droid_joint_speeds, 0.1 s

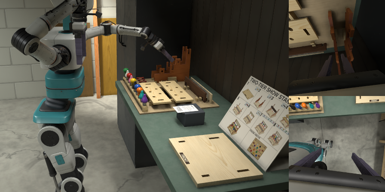R joints 27 119 29 122 149 -115 48, 180 -320 371, 0 0 -100, 0 -100 0, 128. L joints 95 55 -93 89 57 -62 -125, 680 370 174, 69 15 -71, -21 98 0, 36. Torso joints 394. Base. Camera 390 -1818 786, 5 93 -37, 100 -4 2

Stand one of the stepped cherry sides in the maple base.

[0.02, -0.01, 0.00, 0.00, 0.00, -0.01, 0.01, 0.00, -0.19, -0.26, -0.02, -0.49, -0.03, 0.28, -0.11, 0.72, 0.001, 0.000, 0.000, 0.00]
